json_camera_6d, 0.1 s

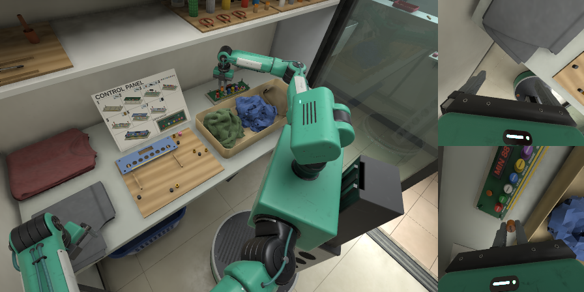R 20 -351 1277, -6 62 78, 96 26 -14, 19. L -425 326 641, -7 61 79, 40 -70 59, 110. Base. Camera 1752, 6 -62 -78
{"right": {"position": [0.020, -0.351, 1.277], "rotation": [0.290, -0.738, 0.610, 0.955, 0.261, -0.138], "gripper": 0.019}, "left": {"position": [-0.425, 0.326, 0.641], "rotation": [-0.912, -0.360, 0.199, 0.405, -0.703, 0.585], "gripper": 0.110}, "base": [0.000, 0.000, 0.000]}

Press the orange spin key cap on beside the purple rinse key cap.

{"right": {"position": [0.058, -0.376, 1.310], "rotation": [0.467, -0.676, 0.570, 0.882, 0.399, -0.250], "gripper": 0.000}, "left": {"position": [-0.425, 0.326, 0.641], "rotation": [-0.912, -0.359, 0.199, 0.405, -0.703, 0.584], "gripper": 0.110}, "base": [0.000, 0.000, 0.000]}
